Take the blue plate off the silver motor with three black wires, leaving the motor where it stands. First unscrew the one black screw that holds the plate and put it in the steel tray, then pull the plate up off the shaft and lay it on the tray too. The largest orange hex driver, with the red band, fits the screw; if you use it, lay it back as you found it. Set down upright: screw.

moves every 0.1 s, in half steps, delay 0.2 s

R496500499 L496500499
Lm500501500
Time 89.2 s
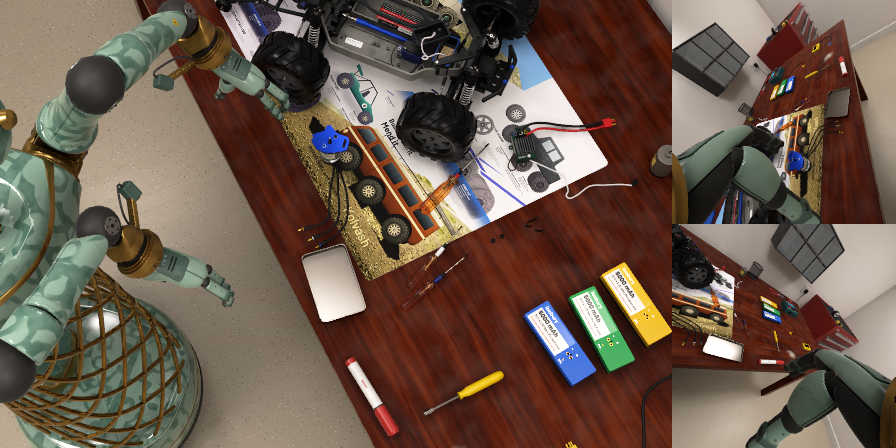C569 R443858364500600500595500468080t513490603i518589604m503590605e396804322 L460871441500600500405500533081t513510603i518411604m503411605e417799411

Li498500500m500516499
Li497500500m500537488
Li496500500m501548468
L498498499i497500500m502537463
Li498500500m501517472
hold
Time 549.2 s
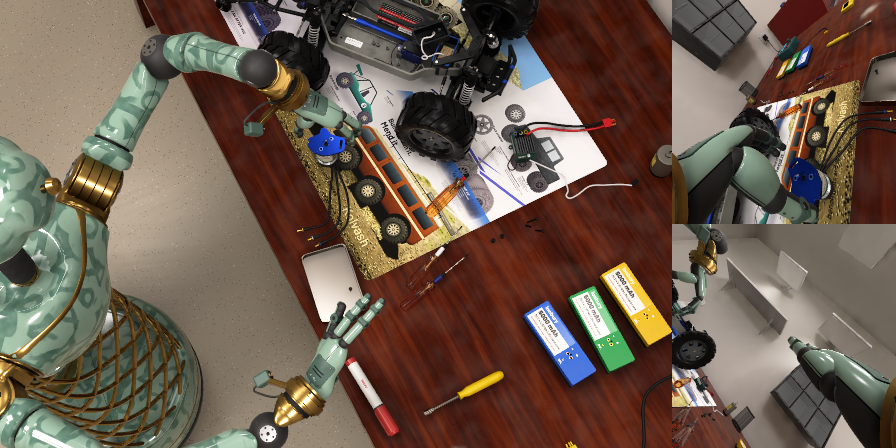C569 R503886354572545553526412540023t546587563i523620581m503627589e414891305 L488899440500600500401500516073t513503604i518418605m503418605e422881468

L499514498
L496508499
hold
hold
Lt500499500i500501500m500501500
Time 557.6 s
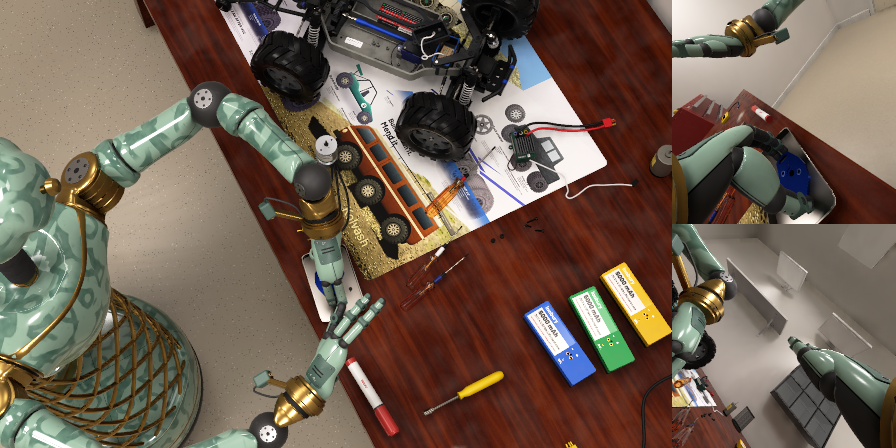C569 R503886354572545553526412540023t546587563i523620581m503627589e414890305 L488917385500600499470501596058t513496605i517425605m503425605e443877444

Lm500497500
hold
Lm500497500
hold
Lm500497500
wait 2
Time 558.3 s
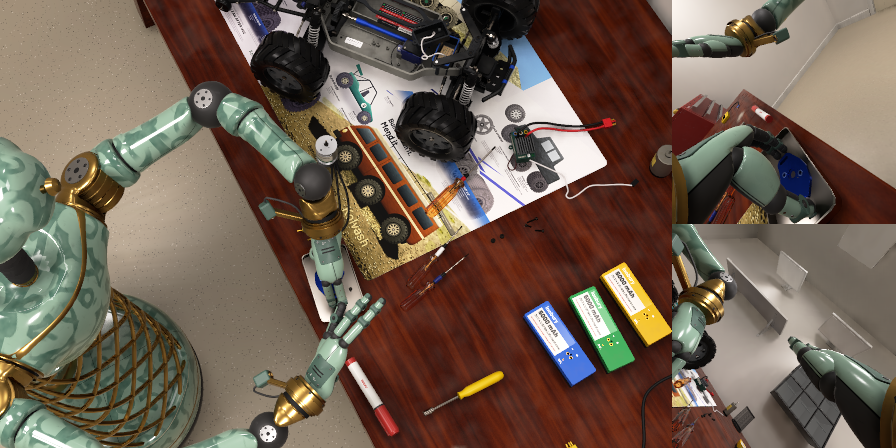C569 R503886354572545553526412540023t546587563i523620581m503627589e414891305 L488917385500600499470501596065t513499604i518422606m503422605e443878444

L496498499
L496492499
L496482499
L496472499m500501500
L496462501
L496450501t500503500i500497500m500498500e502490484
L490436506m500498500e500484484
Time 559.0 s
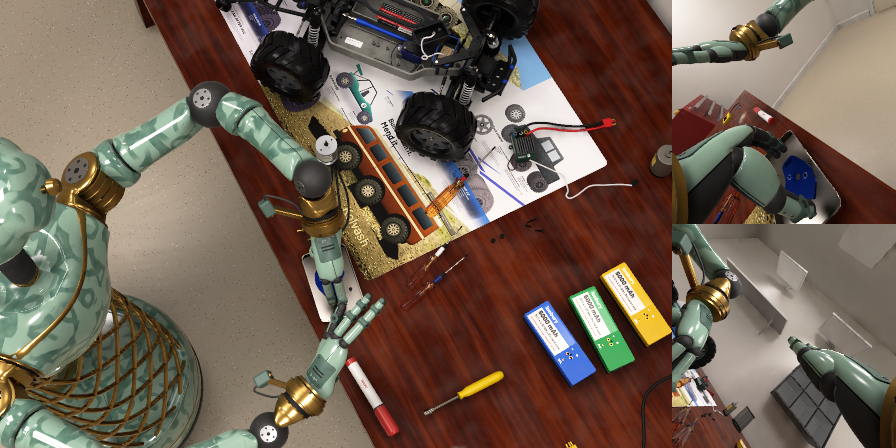C569 R503886354572545553526412540023t546587563i523620581m503627589e414890305 L488914385500600500470500596066t513500604i517422606m503421605e443876444

L484426512t500504500i500496500m500496500e493476488
L473424522t500505500i500495500m500495500e488474499
L464428531m500496500
L457440542t500506499i500494499m500493500
L454454545
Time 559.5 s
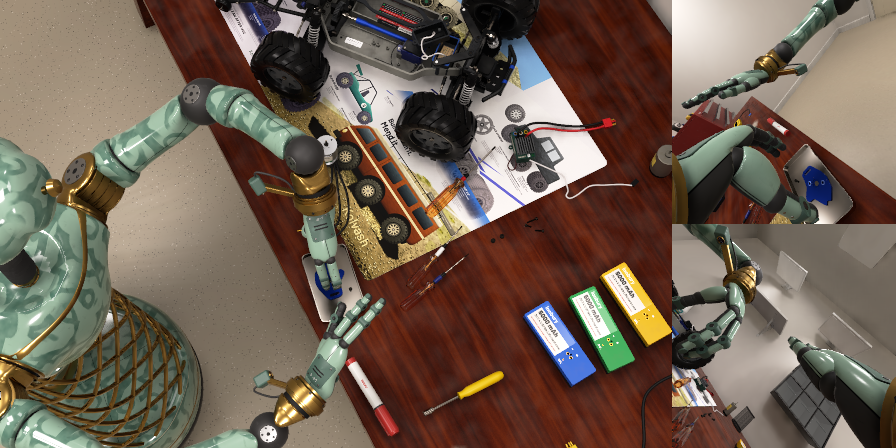C569 R503886354572545553526412540023t546587563i523620581m503627589e414891305 L485896387500600499470501596075t513504604i518417606m503417605e440870443

L460470539
L469482529
L481492515
Lt500501500
L498500499502500501500
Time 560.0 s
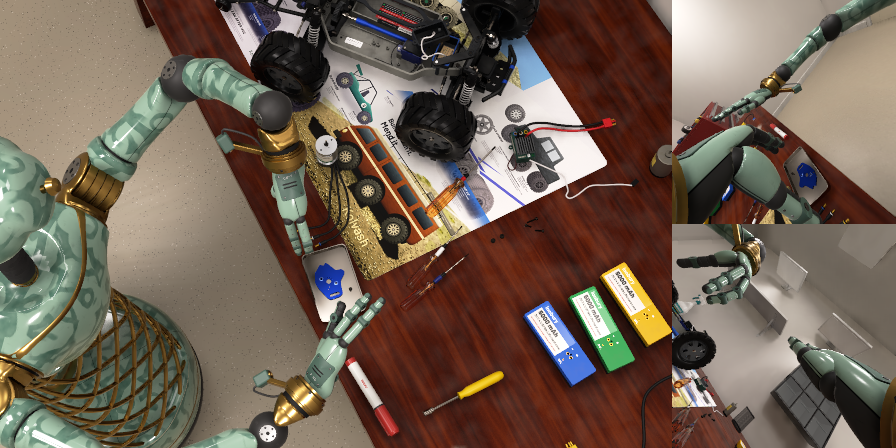C569 R503886354572545553526412540023t546587563i523620581m503627589e414891305 L475884398500600499470501596081t513510603i518412605m503411605e433867451

hold
hold
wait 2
L497500497
hold
hold
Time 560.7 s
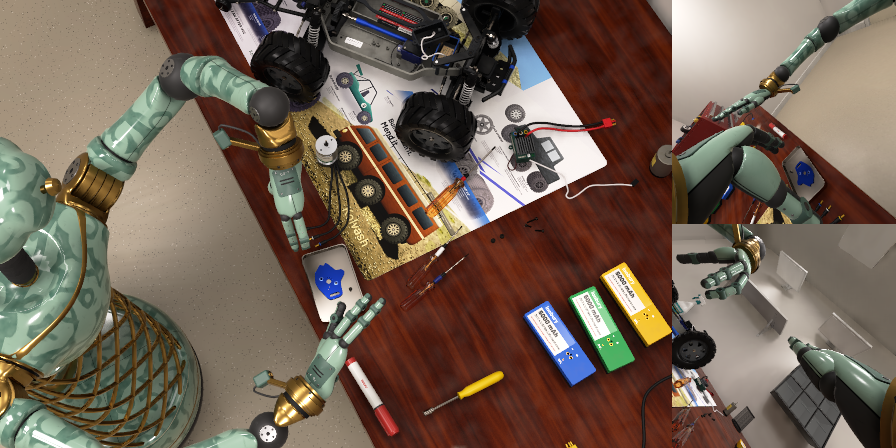C569 R503886354572545553526412540023t546587563i523620581m503627589e414891305 L474884399500600500471500596081t513511603i518412605m503411605e433867451

hold
hold
hold
hold
hold
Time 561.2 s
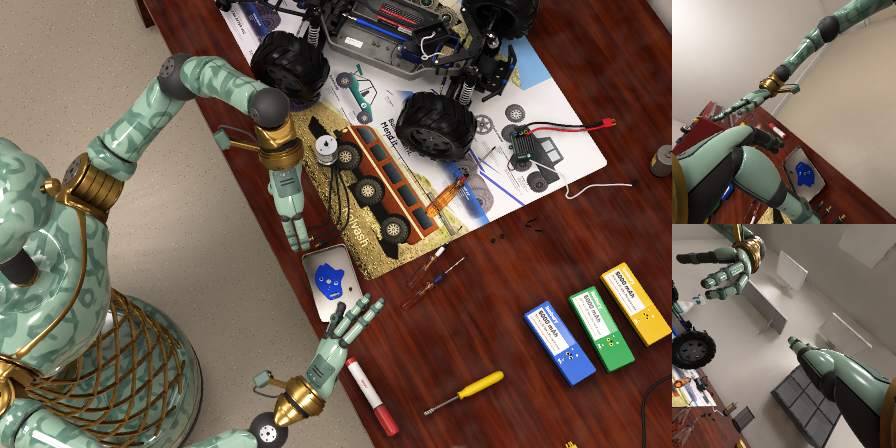C569 R503886354572545553526412540023t546587563i523620581m503627589e414891305 L474884399500600500471500596081t513511603i518412605m503411605e433867451

hold
hold
hold
hold
hold
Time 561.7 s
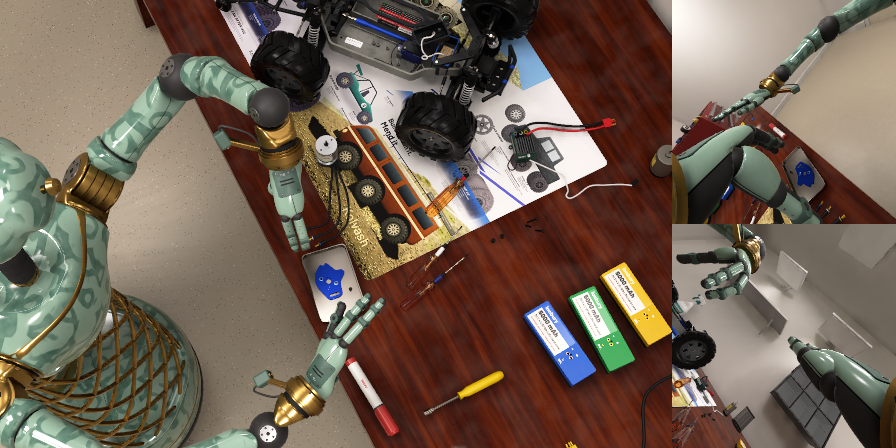C569 R503886354572545553526412540023t546587563i523620581m503627589e414891305 L474884399500600500471500596081t513511603i518412605m503411605e433867451

done
